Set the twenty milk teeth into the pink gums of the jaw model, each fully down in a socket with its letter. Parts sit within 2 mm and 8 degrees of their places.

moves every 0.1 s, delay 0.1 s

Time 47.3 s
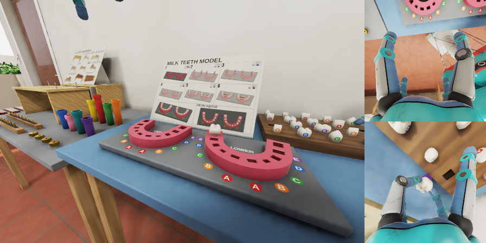C519 R654531326500600500542500591023t500483623i585500617m500519623r420500620e648452259 L465472299500600500597500524126t500573623i573500623m500427623r427500623e405432263 E487519

hold
R499499500
hold
hold
R502498499
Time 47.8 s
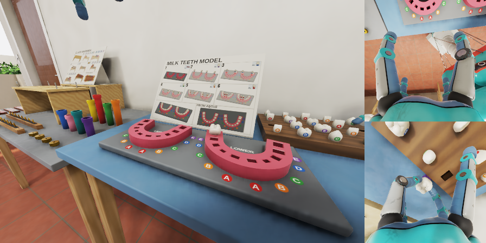C519 R653531327500600500542500591023t500483623i585500617m500519623r420500620e648452259 L465472299500600500597500524126t500573623i573500623m500427623r427500623e405432263 E487519

R503497498
R503496497
R503495498
R502493499
R501491499
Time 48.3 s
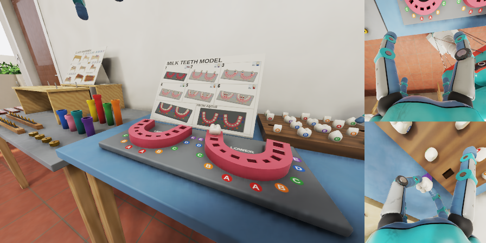C519 R654529326500600500542500591023t500483623i585500617m500519623r420500620e648452258 L465472299500600500597500524126t500573623i573500623m500427623r427500623e405432263 E487519

R500492499
R500493500
R500495500
hold
hold
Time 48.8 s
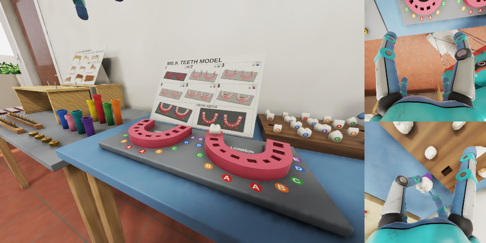C519 R655526326500600500542500591023t500483623i585500617m500519623r420500620e648451257 L465472299500600500597500524126t500573623i573500623m500427623r427500623e405432263 E487519

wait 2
R500494499500495500500
R500490499500490500500
R500488499500486500500
R501489499500482500500
R501493499500474499500
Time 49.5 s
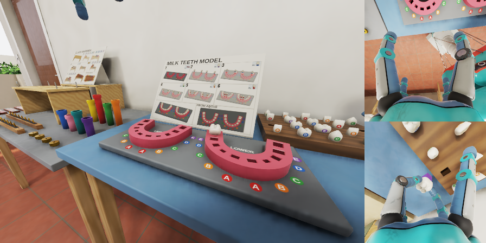C519 R654523326500600500529500596023t500483623i585500617m500519623r420500620e647450257 L465472299500600500597500524126t500573623i573500623m500427623r427500623e405432263 E487519

R500497500501465499500
R500499500501456500500
R500499499500449500500
R500499499500447499500
R500498500501447499500
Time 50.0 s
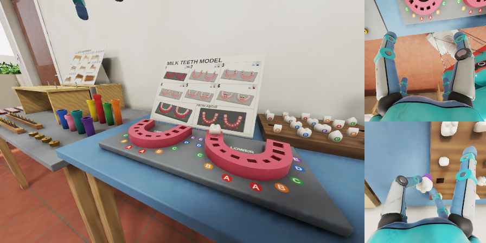C519 R655522326500600500458500591023t500483623i585500617m500519623r420500620e647450257 L465472299500600500597500524126t500573623i573500623m500427623r427500623e405432263 E487519

R500498499501446499500
R500499499501446499500
R500499499501446499500
R500499500500447499500
R500498500500447499500
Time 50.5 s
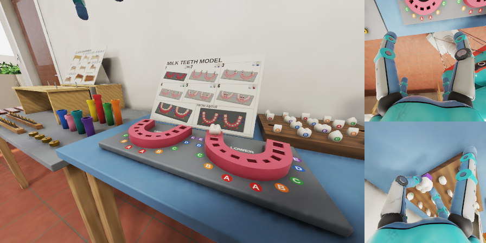C519 R655522326500600500401500512023t500483623i585500617m500519623r420500620e647449256 L465472299500600500597500524126t500573623i573500623m500427623r427500623e405432263 E487519

R500498500501447500500
R501499499501452500500
R500499498500460499500
R496496498500472500500
R491492498500482502500
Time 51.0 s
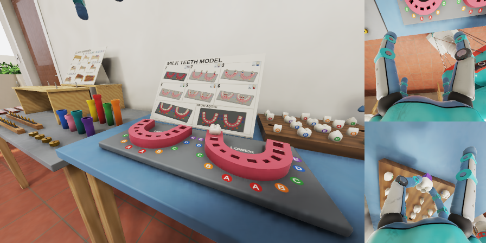C519 R655522326500600500431500428023t500483623i585500617m500519623r420500620e647450257 L465472299500600500597500524126t500573623i573500623m500427623r427500623e405432263 E487519

R485491497500485503500
R478491496500484503500
R470489496500483503500
R463487495500482504500
R461491494500482504500
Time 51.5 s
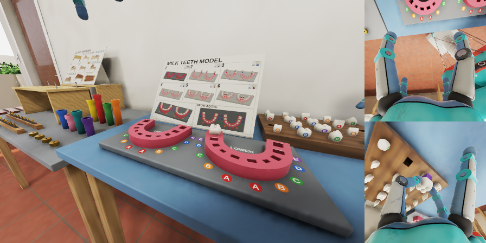C519 R644518325495600499459497409023t500483623i585500617m500519623r421500620e647448255 L465472299500600500597500524126t500573623i573500623m500427623r427500623e405432263 E487519

R461496494499483504500
R461499494499483504500
R461499495500482504500
R461498494500482503500
R461498494500483503500
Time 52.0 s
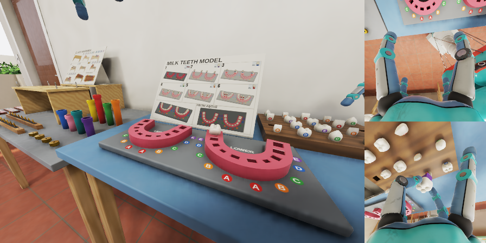C519 R622516322489599495492494400023t500483623i585500617m500519623r421500620e647448256 L465472299500600500597500524126t500573623i573500623m500427623r427500623e405432263 E487519

R462499494499483504500
R461499495499482504500
R461499495500482504500
R461498494500483504500e496509519
R461498494499483504500
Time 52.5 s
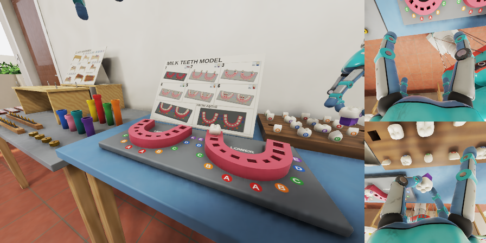C519 R600516319485598490526494404023t500483623i585500617m500519623r421500620e646453263 L465472299500600500597500524126t500573623i573500623m500427623r427500623e405432263 E487519

R461498495500482504500
R462500494500482504500
R462499494500483503500
R461498494499483503500
R461498495499482504500
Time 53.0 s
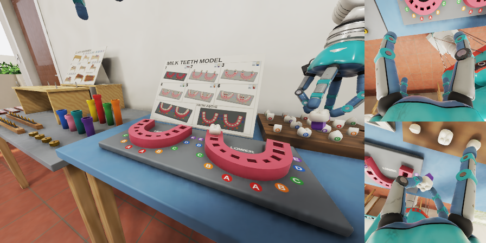C519 R579516315483597483557496418021t500483623i585500617m500519622r421500620e642460277 L465472299500600500597500524126t500573623i573500623m500427623r427500623e405432263 E487519

R466499495500482504500
R472500495500483504500e484507522
R480501497500486503500e488505516
R488500498500491502500
R495500499500495501500
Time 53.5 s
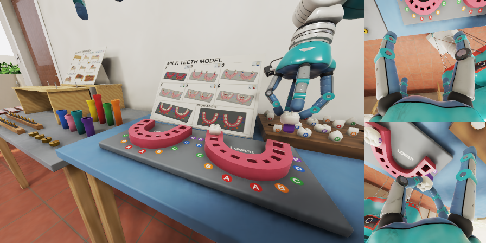C519 R561517313484596476581500442021t500483623i585500617m500519622r421500620e633466291 L465472299500600500597500524126t500573623i573500623m500427623r427500623e405432263 E487519

R498499499
hold
hold
hold
R501502499500501506500
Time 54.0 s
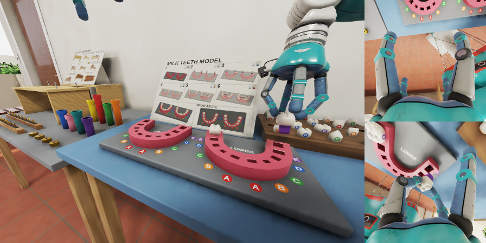C519 R560517313484596476583500444021t500483623i585500617m500519622r421500620e633467292 L465472299500600500597500524126t500573623i573500623m500427623r427500623e405432263 E487519

R501506498500502511500e514512486
R501509497500501511500e512531488 Le500500500
R502511498500501509500e510543489
R502512499500502505500e504535493
R502511500e502520496
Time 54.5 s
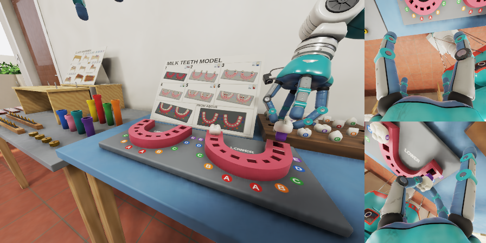C519 R560522312468592476581513442021t500483623i585500617m500519622r421500620e638478286 L465472300500600500597500524126t500573623i573500623m500427623r427500623e405432263 E487519

R501509499e499514499
R500508499e498512500
R500507500e498511500
R500507499e499511499
R500507499e499511499
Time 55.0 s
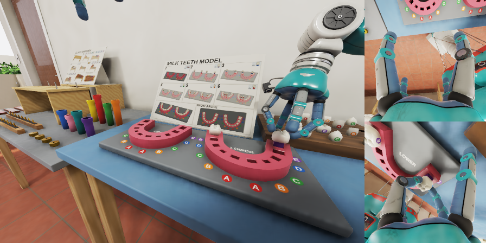C519 R560527312467592476580514442021t500483623i585500617m500519622r421500620e637487285 L465472300500600500597500524126t500573623i573500623m500427623r427500623e405432263 E487519

R500506499e499510499
Re499507499
hold
hold
hold
hold
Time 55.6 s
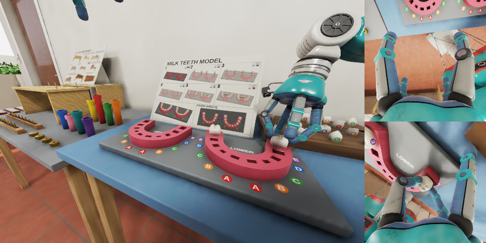C519 R560529312467592476580514442021t500483623i585500617m500518622r421500620e637491285 L465472300500600500597500524126t500573623i573500623m500427623r427500623e405432263 E487519

Rt500503499m500496499
Rt500499500m500499500
R500498499t500498500m500502500
Rt500497500m500503500
R500496500t500497500m500504500
R500493500t500491500i503500498m500508500r495500497
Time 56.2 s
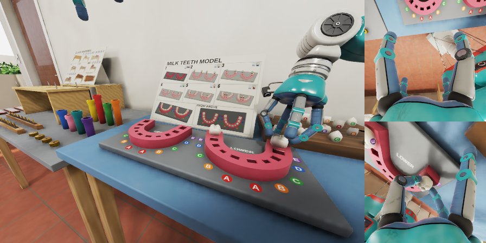C519 R560529312467592476580514442027t500480623i585500617m500521623r421500620e637491285 L465472300500600500597500524126t500573623i573500623m500427623r427500623e405432263 E487519

R501487499i506500495r489500493
R501481499t500493500r489500493
R503480501500505498500r489500493
R507482503500510497500i504500497r492500494
R512488506499514496500
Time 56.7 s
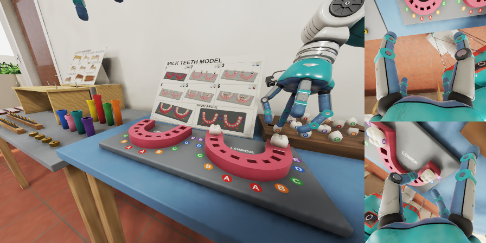C519 R561521313468592478577512438043t500471623i588500615m500528623r409500613e637487286 L465472300500600500597500524126t500573623i573500623m500427623r427500623e405432263 E487519

R517494510499516494500r497500497
R523497514499517494500i506500495
R528498517500518494500i503500497r499500499
R530499518500518494500i503500497
R529499518499517494500i503500498
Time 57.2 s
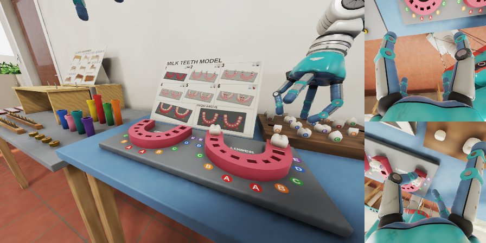C519 R573519321472595487554504416043t500471623i594500611m500528623r404500609e641481281 L465472299500600500597500524126t500573623i573500623m500427623r427500623e405432263 E487519

R529499519499517494500
R530499518500518494500
R530499518500518494500
R529498518500517494500i501500499
R529499518499517494500
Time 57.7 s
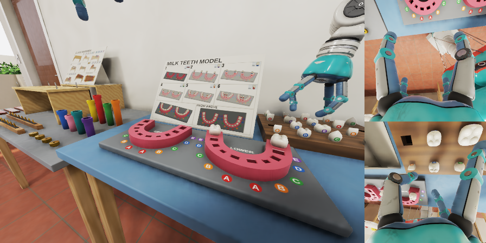C519 R592519333481598495520499402043t500471623i595500610m500528623r404500609e644475277 L465472299500600500597500524126t500573623i573500623m500427623r427500623e405432263 E487519

R530499519499517494500
R529498519500517494500
R529500518500518494500
R529508518500518494500
R529515518499517494500
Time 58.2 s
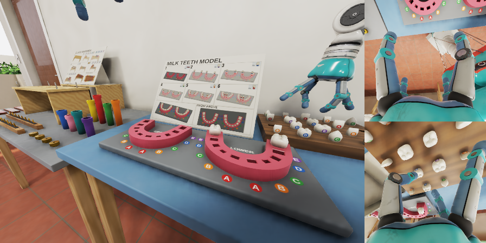C519 R607520343490599498489497401043t500471623i595500610m500528623r404500609e643475278 L465472299500600500597500524126t500573623i573500623m500427623r427500623e405432263 E487519

R525515516499517494500
R521512514500517494500
R515508510500514495500
R509505505500510496500
R504502502
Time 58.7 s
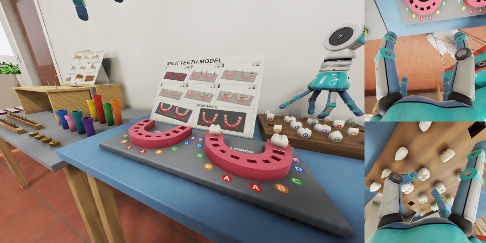C519 R618527350500600499460498408043t500471623i595500610m500528623r404500609e641479282 L465472299500600500597500524126t500573623i573500623m500427623r427500623e405432263 E487519

R501500500500501499500
hold
hold
hold
R500505500t500505500m500496501
R500511502
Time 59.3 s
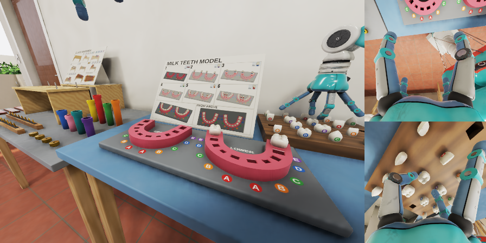C519 R619528351501600498458499409043t500471623i595500610m500528623r404500609e640479283 L465472300500600500597500524126t500573623i573500623m500427623r427500623e405432263 E487519

R500513501t500505500m500496500
R500510500501500500500t500505500m500494500
R500506499t500505500m500494500
R500503499t500505500
Rt500505500m500494500
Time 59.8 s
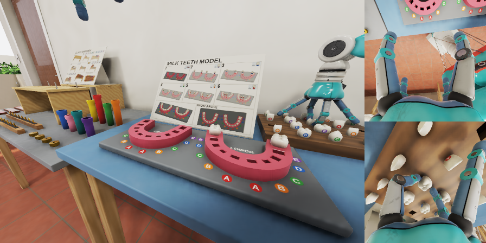C519 R619534351501600499458500409029t500479623i595500610m500522623r404500609e640482283 L465472299500600500597500524126t500573623i573500623m500427623r427500623e405432263 E487519

Rt500505500m500494500
Rt500505500m500494500
Rt500500499
Rt500505497i501500499m500493496r501500501
Rt500509495i498500501m500488493r504500504
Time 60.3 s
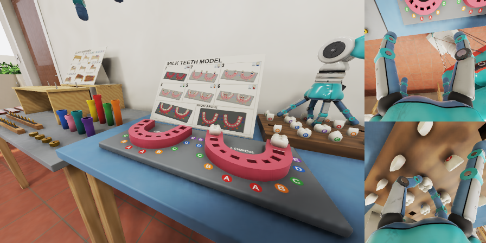C519 R619534351501600499458500409021t500482624i595500610m500517625r404500609e640482283 L465472299500600500597500524126t500573623i573500623m500427623r427500623e405432263 E487519

R500495499t500513494i495500504m500484491r505500504
R500490499i494500505m500485492r505500504
R500485499t500511495i495500504r505500504e500490502
R500482498500501500500i497500502r505500504e500490502
R497479495500505500500i497500502r506500504e502492497
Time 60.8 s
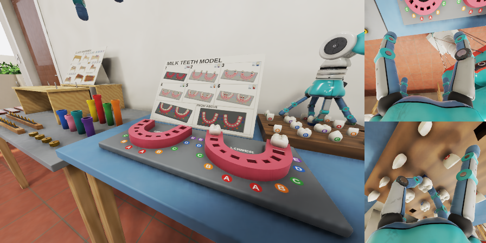C519 R619531351501600499458500409018t500484623i588500615m500515623r409500613e640480283 L465472300500600500597500524126t500573623i573500623m500427623r427500623e405432263 E487519

R493478490500510500500e503489496
R488479482500514500500i498500501r505500503e506487491
R482481475500517500500i498500501r505500503
R473484469500518500500i497500501r506500503
R464487466500518501500i497500502
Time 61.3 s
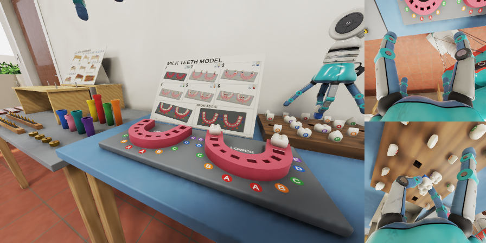C519 R613521344502600499440501420018t500484623i584500618m500515623r417500618e643473279 L465472300500600500597500524126t500573623i573500623m500427623r427500623e405432263 E487519

R459490466500518501500i496500502r504500502
R457492469499518500500i495500502r504500502
R454494474499518500500i498500501
R451497479500518501500i497500501
R450499483500518501500i497500501
